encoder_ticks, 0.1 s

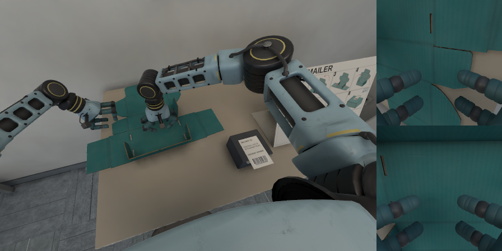R joints 94 16 -112 82 97 -70 -27, 496 -41 51, 0 0 -100, -1 100 0, 39, tips 19 -28 112, 19 27 112, -19 27 112, -19 -27 112. L joints 76 32 -87 56 113 -68 -73, 597 143 54, 0 -51 -86, -1 86 -51, 37, tips 19 27 112, 19 -27 112, -19 -27 112, -19 27 111. Torso joints 676. Base. Head -20 54. Camera 123 -24 565, 54 -20 -82, -34 -94 0
3119,2231,775,2979,3154,1251,1744,39,19,-28,112,19,27,112,-19,27,112,-19,-27,112,2912,2408,1053,2688,3328,1277,1214,37,19,27,112,19,-27,112,-19,-27,112,-19,27,111,676,0,0,2048,1821,2668

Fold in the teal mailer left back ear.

3118,2231,775,2977,3156,1250,1742,39,19,-28,112,19,28,112,-19,27,112,-19,-28,112,2864,2422,1104,2642,3388,1270,1120,39,19,27,112,19,-28,111,-19,-28,111,-19,28,111,676,0,0,2048,1820,2667
